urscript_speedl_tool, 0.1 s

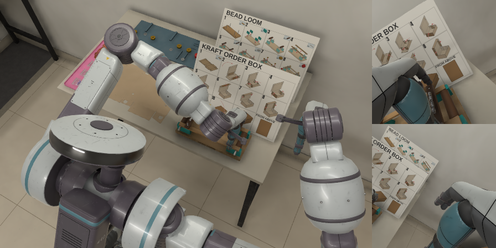R 331 941 547, -1 100 0, 47 0 88, 119, tips 21 -14 152, 30 130 154, 6 130 155. L 146 1170 683, 8 100 2, -47 5 -88, 74, tips 21 7 153, 21 -120 155, 8 -56 79. Base. Camera 2068, -4 85 53, 100 5 0

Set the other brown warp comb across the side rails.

speedl(in_tool([0.000, 0.000, 0.000, 0.00, 0.00, 0.00]), a=5) # right
rq_move(0) # right
set_thumb([0.000, 0.000, 0.000]) # right
set_index([0.000, 0.000, 0.000]) # right
set_middle([0.000, 0.000, 0.000]) # right
speedl(in_tool([0.000, 0.009, 0.022, 0.00, 0.00, 0.00]), a=5) # left
rq_move(128) # left
set_thumb([0.000, 0.000, 0.000]) # left
set_index([0.000, 0.000, 0.000]) # left
set_middle([0.000, 0.000, 0.000]) # left
set_base([0.000, 0.000, 0.00])
